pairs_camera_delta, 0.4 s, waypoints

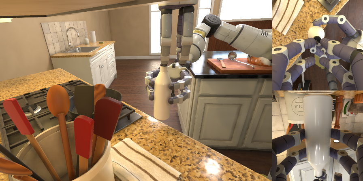R 98 3 580, -45 40 -80, 89 16 -42, 50, tips 30 -37 233, 29 39 233, -29 38 233, -29 -36 233. L 128 -115 533, 4 90 42, 12 -43 90, 9, tips 29 18 234, 29 -17 235, -29 -19 234, -29 18 234. Camera 427, -4 -90 -42

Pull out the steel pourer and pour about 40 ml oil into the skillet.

R: position x=+0 y=-1 z=+0 grip=-15 thumb thumb_x=+0 thumb_y=+38 thumb_z=-15 index index_x=+0 index_y=-55 index_z=-25 middle middle_x=+0 middle_y=-53 middle_z=-23 ring ring_x=+0 ring_y=+50 ring_z=-22 | L: position x=+0 y=+0 z=+0 grip=-4 thumb thumb_x=+0 thumb_y=-3 thumb_z=+0 index index_x=+0 index_y=-1 index_z=+0 middle middle_x=+0 middle_y=+8 middle_z=+0 ring ring_x=+0 ring_y=-8 ring_z=+0
